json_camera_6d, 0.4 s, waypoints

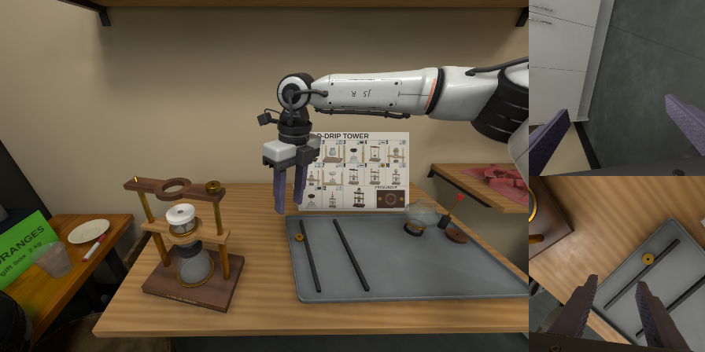R 61 68 502, 0 87 49, 79 -30 53, 51. L 185 892 11, 85 35 40, -41 91 6, 128. Base. Head -24 30. Camera 1381, 0 -87 -50
{"right": {"position": [0.061, 0.068, 0.502], "rotation": [-0.609, -0.391, 0.690, 0.793, -0.302, 0.529], "gripper": 0.051}, "left": {"position": [0.185, 0.892, 0.011], "rotation": [0.344, 0.209, -0.916, -0.406, 0.912, 0.056], "gripper": 0.128}, "base": [0.000, 0.000, 0.000], "head": [-0.425, 0.520]}

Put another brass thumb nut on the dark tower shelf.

{"right": {"position": [0.090, 0.091, 0.546], "rotation": [-0.886, -0.226, 0.404, 0.463, -0.438, 0.770], "gripper": 0.051}, "left": {"position": [0.185, 0.892, 0.011], "rotation": [0.344, 0.209, -0.915, -0.406, 0.912, 0.056], "gripper": 0.128}, "base": [0.000, 0.000, 0.000], "head": [-0.423, 0.521]}
